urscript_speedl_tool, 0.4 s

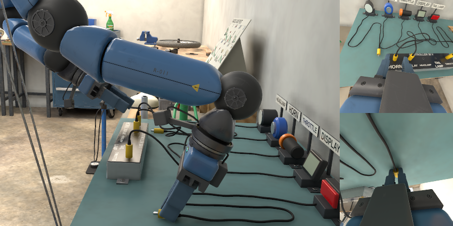R 15 323 605, -42 91 4, -10 0 -100, 13. L -108 246 1030, 85 50 -18, -21 0 -98, 36. Base. Camera 1201, 1 25 97, 100 -4 0

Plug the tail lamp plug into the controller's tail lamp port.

speedl(in_tool([-0.033, -0.007, -0.074, 0.00, 0.29, 0.00]), a=5) # right
rq_move(255) # right
speedl(in_tool([0.046, -0.003, -0.050, 0.01, -0.25, 0.00]), a=5) # left
rq_move(157) # left
set_base([0.000, 0.000, 0.000])
